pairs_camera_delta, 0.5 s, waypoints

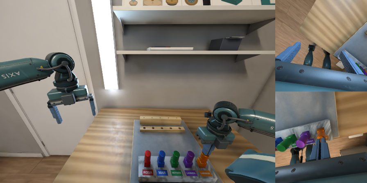R 302 261 401, 0 92 40, 100 1 -1, 3. L -246 99 375, 0 92 40, 91 -16 37, 110. Base. Camera 546, 0 -92 -40

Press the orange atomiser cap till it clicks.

R: position x=+0 y=+5 z=+2 rotation rx=+0.3 ry=+0.2 rz=-0.3 grip=-3 | L: position x=+0 y=+0 z=+0 | base forward=-1 left=+0 turn_left=+0.0
